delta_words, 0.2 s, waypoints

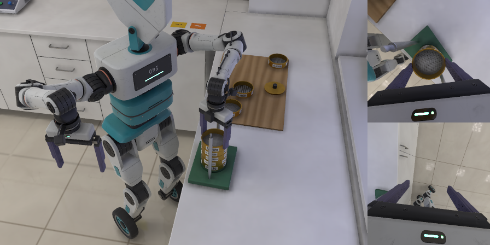R -345 913 797, 0 100 0, -99 0 15, 128. L 95 1095 1083, 0 100 0, 71 0 -70, 104. Base. Camera 1265, -2 68 73, 100 3 0

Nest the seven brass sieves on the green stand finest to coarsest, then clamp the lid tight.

R right 0 L right 0 tipaway 0 close 11 B500500500
